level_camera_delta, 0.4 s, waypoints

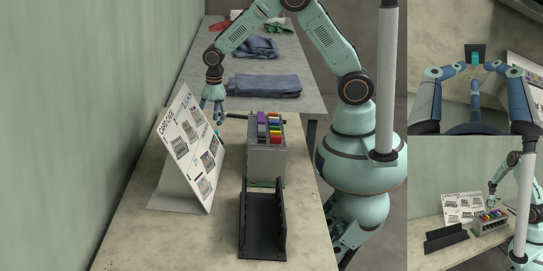R 44 714 1672, 1 100 0, -25 0 -97, 38, tips 0 -27 147, 23 13 146, -23 13 146. Base. Camera 1668, 0 42 91, 100 -1 0

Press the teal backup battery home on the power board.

R500508500500499500501t500500499i500500500m500500500 B500500500
